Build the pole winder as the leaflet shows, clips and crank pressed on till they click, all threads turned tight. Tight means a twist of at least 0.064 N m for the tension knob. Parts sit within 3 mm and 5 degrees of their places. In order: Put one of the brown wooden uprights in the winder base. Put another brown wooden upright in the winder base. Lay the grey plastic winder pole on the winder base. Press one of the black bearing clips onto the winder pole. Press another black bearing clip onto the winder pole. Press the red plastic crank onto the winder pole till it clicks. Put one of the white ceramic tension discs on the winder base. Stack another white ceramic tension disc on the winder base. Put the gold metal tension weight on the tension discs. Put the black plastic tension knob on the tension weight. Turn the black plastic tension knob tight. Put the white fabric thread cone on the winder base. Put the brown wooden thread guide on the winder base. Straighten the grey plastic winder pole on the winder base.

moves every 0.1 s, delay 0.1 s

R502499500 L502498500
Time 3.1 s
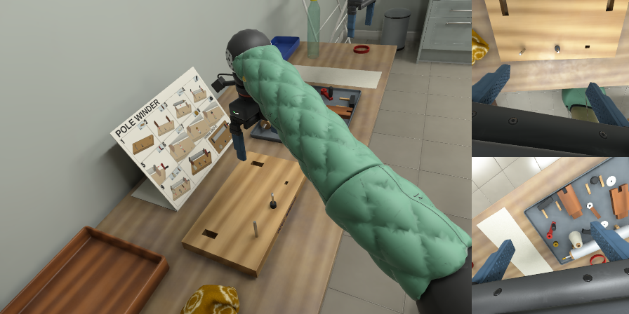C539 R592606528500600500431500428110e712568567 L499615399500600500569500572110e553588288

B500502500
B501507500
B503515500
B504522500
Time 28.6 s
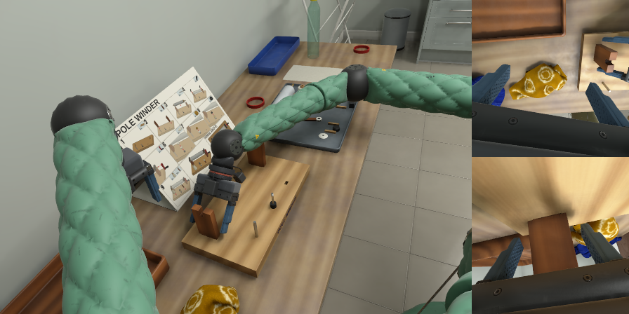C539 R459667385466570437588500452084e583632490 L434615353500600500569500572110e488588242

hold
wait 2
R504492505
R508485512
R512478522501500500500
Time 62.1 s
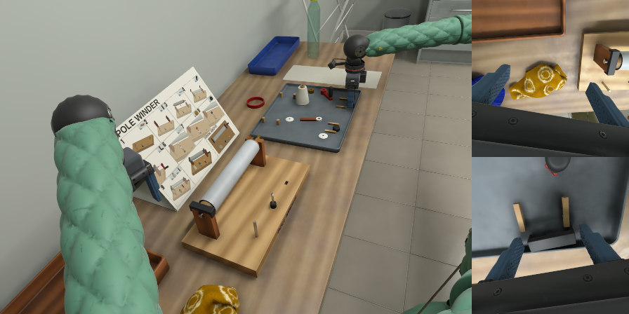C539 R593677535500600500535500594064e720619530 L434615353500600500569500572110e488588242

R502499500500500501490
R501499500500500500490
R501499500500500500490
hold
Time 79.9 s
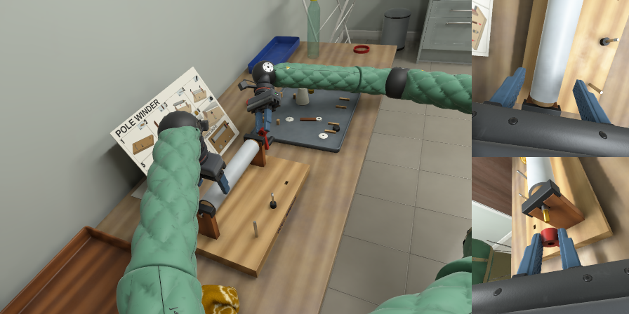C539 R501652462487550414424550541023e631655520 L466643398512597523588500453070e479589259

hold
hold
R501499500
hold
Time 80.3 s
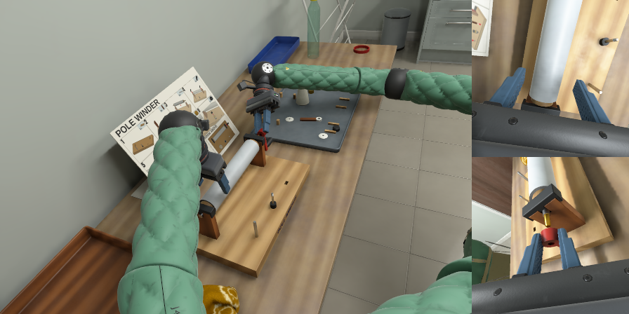C539 R501652462487550414424550541023e631655520 L467643397512597523588500453070e479589259

L502497500
hold
R502498501 L503497500
hold
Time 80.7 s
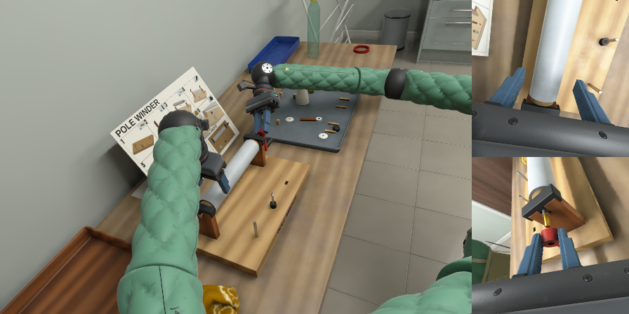C539 R501652462487550414424550541023e631655520 L467643397512597523588500453070e479589259

hold
hold
L501503501
L502509502
L502514504e495500511
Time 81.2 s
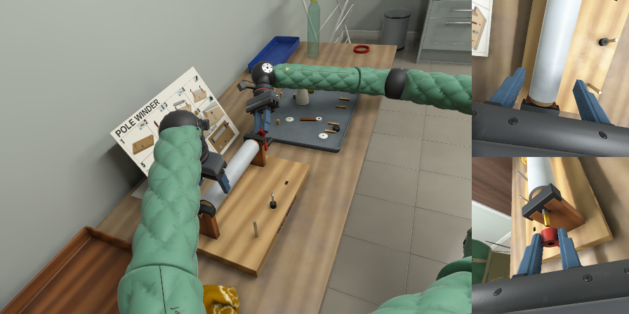C539 R501652462487550414424550541023e631655520 L467644398512597523588500453070e478589260

L502515505e495499512
L503514504
L504513503
L503510503
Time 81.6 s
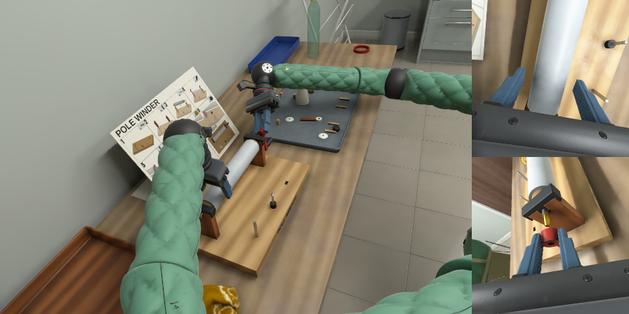C539 R501652462487550414424550541023e631655520 L467651400512597523588500453070e477590262

L502508502
L502504501
hold
hold
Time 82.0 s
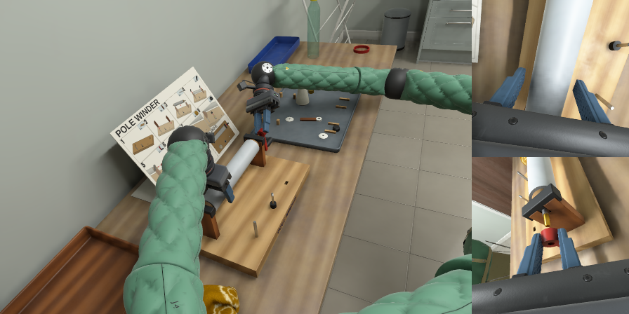C539 R501652462487550414424550541023e631655520 L468655400513597523588500453070e477590262

L501498500500500500460
L501498500500500500460
L501498500500500500460
L502498500500500501460
L502498500500500501460
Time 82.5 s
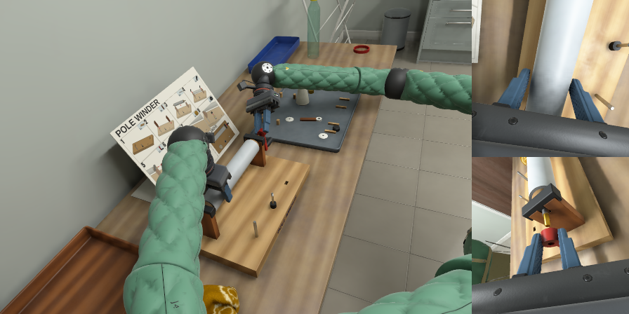C539 R501652462487550414424550541023e631655520 L468655400513597523588500453049e477591262

L502498500500500500490
L502498500499501500490
L501498500500501500490
L501498500500500500500
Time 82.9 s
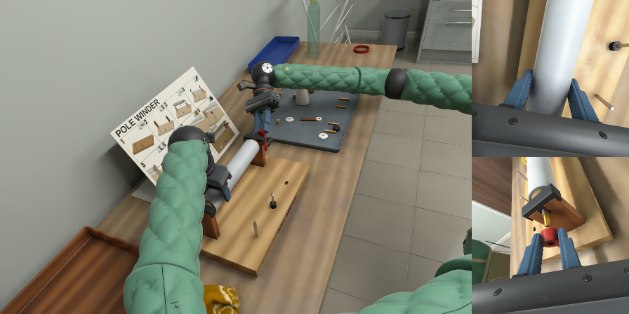C539 R501652462487550414424550541023e631655520 L468654400512597523588500453049e477591262

hold
L502498500
hold
hold
R502498500499500499500
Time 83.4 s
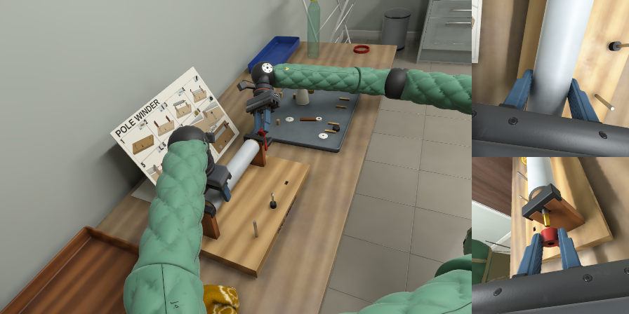C539 R501652462487550414424550541023e631655520 L468655400513597523588500453049e477591262

R502498500498500497500
R502498500497500495500
R501497499497500493500
R501497499497500494500
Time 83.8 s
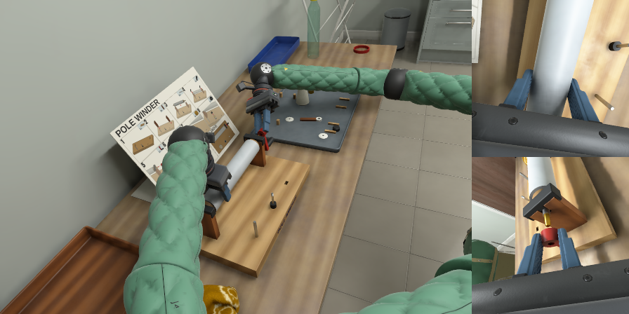C539 R501652462490547412427557539023e630655519 L468655400513597523588500453049e477591262

R501498500498500496500
hold
R502498500
hold
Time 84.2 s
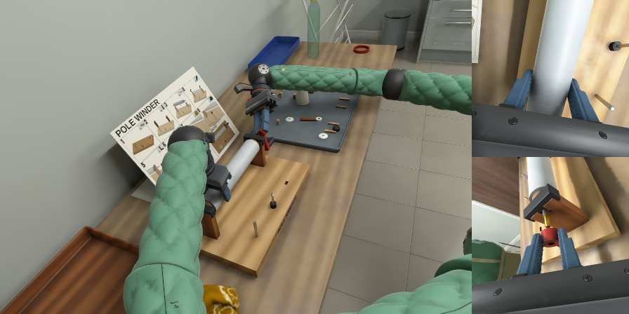C539 R501652462492546412430560538023e629655519 L468655400513597523588500453049e477591262

hold
R501498500501500502500
R501498500502500504500
R501498500503500507500
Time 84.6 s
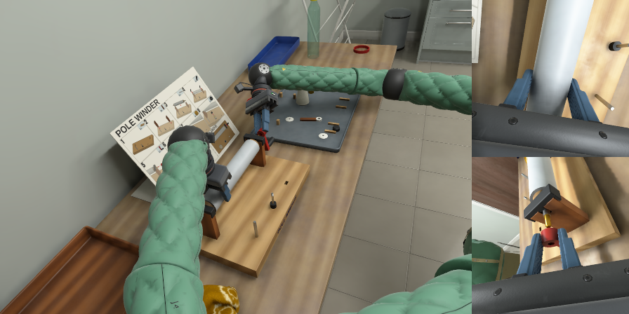C539 R501652462491547412428558539023e629655519 L468655400513597523588500453049e477591262

R502499500504499509500
R501499499506499510500
R500498498506500510500
R500498499504500508500
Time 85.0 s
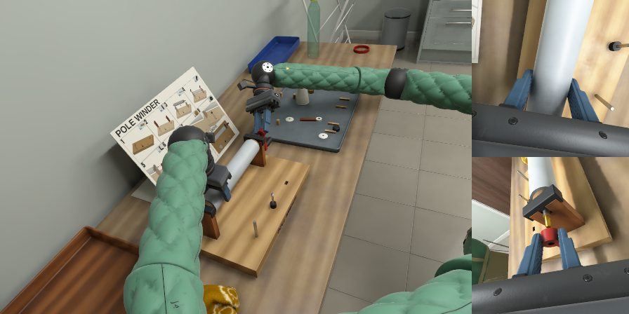C539 R501652462484552416421544542023e631655520 L468655400513597523588500453049e477591262

R501499499502500505500
R502499500501500503500
R502498500
hold
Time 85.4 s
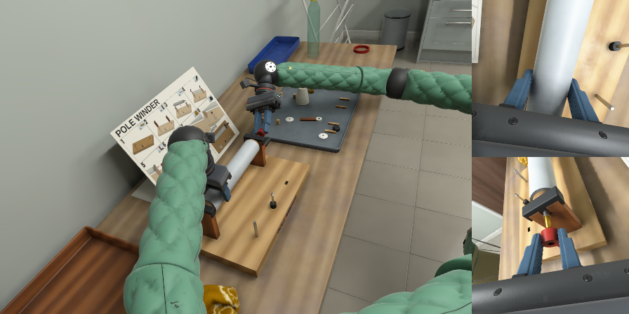C539 R501652462482553417418539543023e633655520 L468655400513597523588500453049e477591262

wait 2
R501498500499500499500
R501498500499500497500
R502498500498500494500
R502498500497499493500
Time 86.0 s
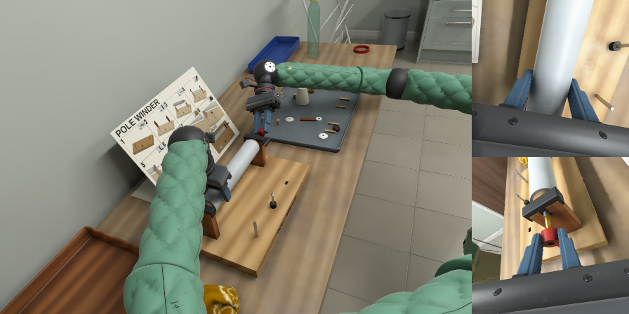C539 R501651462484553417420542542023e631655520 L468655400513597523588500453049e477591262

R501499499497499495500
R501499499498500496500
hold
hold
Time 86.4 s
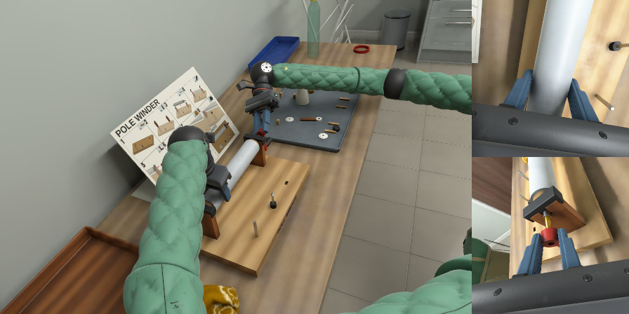C539 R501652462488550415423550540023e630654519 L468655400513597523588500453049e477591262

R501498499
R500498498
R500498497
R499498496e493499497
